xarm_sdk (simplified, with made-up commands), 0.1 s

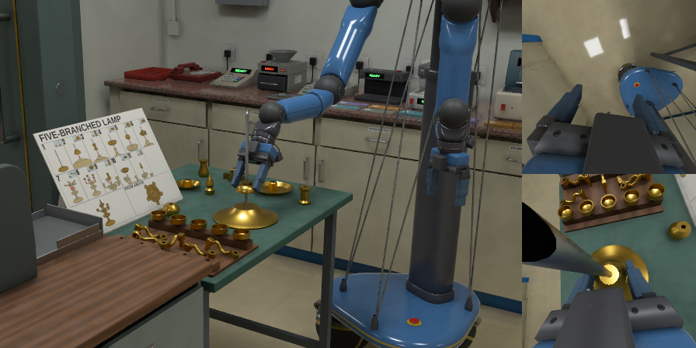R 694 80 101, 55 33 -77, 51 -86 -1, 59. L 277 419 106, 0 0 -100, 0 -100 0, 94. Base. Camera 1578 1682 673, -48 -83 -28, -87 50 2
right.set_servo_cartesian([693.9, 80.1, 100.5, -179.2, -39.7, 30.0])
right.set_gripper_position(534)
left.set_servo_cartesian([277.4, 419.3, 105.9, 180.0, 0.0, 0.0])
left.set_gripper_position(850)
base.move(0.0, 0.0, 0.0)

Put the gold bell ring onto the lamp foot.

right.set_servo_cartesian([694.1, 80.2, 72.4, -179.2, -39.8, 29.9])
right.set_gripper_position(446)
left.set_servo_cartesian([277.0, 419.2, 106.1, 180.0, 0.0, 0.0])
base.move(0.0, -0.1, 0.0)
